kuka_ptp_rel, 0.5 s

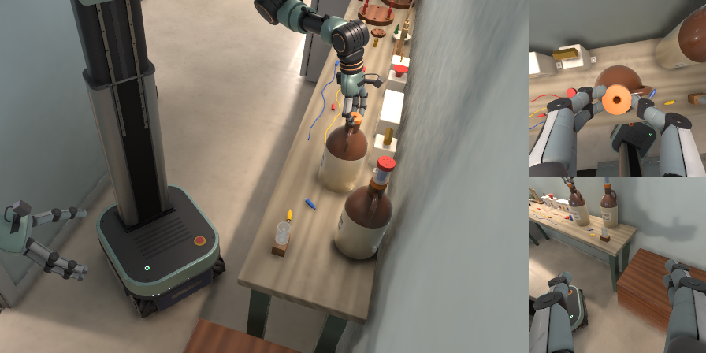R joints 6 40 70 102 -77 -6, 503 -342 277, 33 81 -49, 93 -36 3, 126, tips 0 -75 146, 12 74 147, -12 74 147. L joints 6 33 99 24 -91 119, 494 435 263, 22 15 -96, 43 -90 -4, 29, tips 0 24 144, 12 -22 146, -12 -22 145. Torso joints 916. Base. Camera 1096 -391 1028, -52 45 -73, 59 81 8

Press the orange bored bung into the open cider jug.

R: PTP_REL {A1 -0.29, A2 0.16, A3 0.18, A4 0.28, A5 0.14, A6 -0.13}
L: PTP_REL {A1 -0.61, A2 0.62, A3 1.24, A4 0.36, A5 0.15, A6 0.64}
L: GRIP(14.4)
